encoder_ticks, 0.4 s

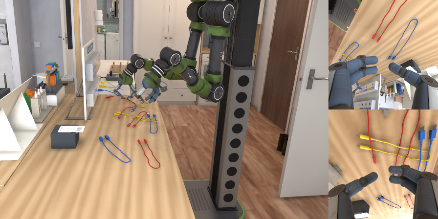R joints -19 3 108 -11 -72 -149, 521 -65 919, 0 17 -98, -99 15 3, 21, tips 0 -20 130, 12 19 131, -12 19 131. L joints 34 -6 136 11 -87 -162, 424 368 1033, 22 -26 -94, 76 64 0, 20, tips 0 19 130, 12 -18 131, -12 -18 130. Torso joints 687. Base. Camera 488 1662 1429, -11 -94 -31, -99 10 5
1831,2081,3273,1927,1224,357,21,0,-20,130,12,19,131,-12,19,131,2432,1983,3592,2173,1056,200,20,0,19,130,12,-18,131,-12,-18,130,687,0,0,2048

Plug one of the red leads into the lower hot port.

1803,2138,3072,1863,1342,398,21,0,-20,130,12,19,131,-12,19,131,2433,1982,3593,2174,1056,199,21,0,20,130,12,-18,130,-12,-18,130,687,0,0,2048
